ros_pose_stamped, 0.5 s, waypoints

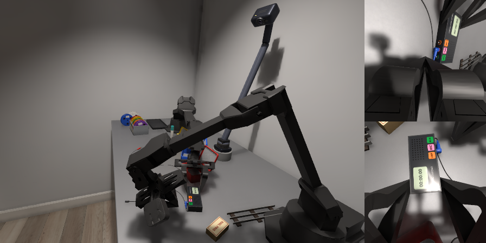R 271 207 13, 25 55 -80, 91 -41 0, 43. L 358 262 22, -60 -3 -80, -78 25 57, 0. Camera 532 647 408, -39 -88 -27, -92 39 7
right_pose: {position: {x: 0.2712, y: 0.2068, z: 0.0133}, orientation: {x: -0.795, y: -0.517, z: -0.266, w: 0.171}}
right_gripper: {position: 0.0434}
left_pose: {position: {x: 0.3575, y: 0.2619, z: 0.0224}, orientation: {x: 0.585, y: -0.748, z: -0.182, w: 0.256}}
left_gripper: {position: 0.0000}

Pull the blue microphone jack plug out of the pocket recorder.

right_pose: {position: {x: 0.2710, y: 0.2052, z: 0.0133}, orientation: {x: -0.794, y: -0.518, z: -0.267, w: 0.170}}
right_gripper: {position: 0.0334}
left_pose: {position: {x: 0.3433, y: 0.2599, z: 0.0265}, orientation: {x: 0.559, y: -0.764, z: -0.198, w: 0.254}}
left_gripper: {position: 0.0100}
